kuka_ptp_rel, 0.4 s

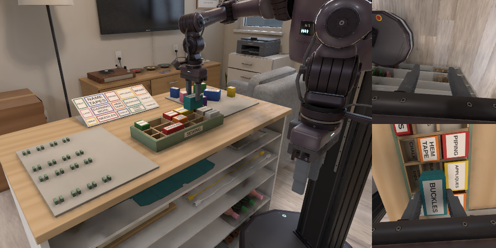R joints 64 78 -75 116 -83 -9 -75, 377 -347 136, 0 0 -100, 38 -93 0, 42. L joints 106 69 -116 120 -77 -1 74, 388 298 168, 0 0 -100, 91 41 0, 51. Torso joints 769. Base. Camera 737 601 467, -30 -86 -41, -94 33 0

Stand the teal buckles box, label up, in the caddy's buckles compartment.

R: PTP_REL {A1 -1.11, A2 -1.79, A3 -0.53, A4 -1.39, A5 1.32, A6 -1.31, A7 -0.45}
R: GRIP(39.6)
L: PTP_REL {A1 0.04, A2 0.14, A3 0.01, A4 0.18, A5 -0.04, A6 -0.06, A7 0.04}
